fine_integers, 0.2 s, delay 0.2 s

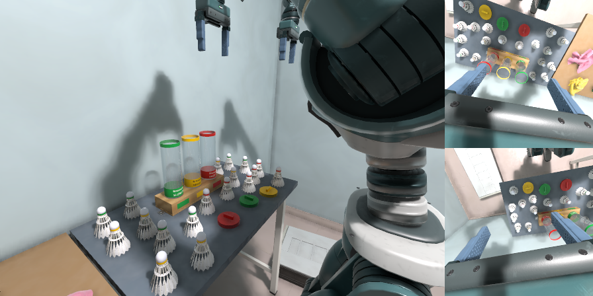R 333 -348 569, 0 0 -100, 0 100 0, 110. L 461 -33 572, 0 0 -100, 0 100 0, 110. Base. Camera 67 516 461, 53 -80 -29, -83 -55 0
33322,-34764,56943,-7,-31412,-15,11000,46120,-3263,57186,19,-31411,-10,11000,0,0,0

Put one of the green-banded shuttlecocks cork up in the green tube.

33248,-34718,56994,-6,-31417,-2,11000,46042,-3224,57237,19,-31422,4,11000,7624,-3895,-570
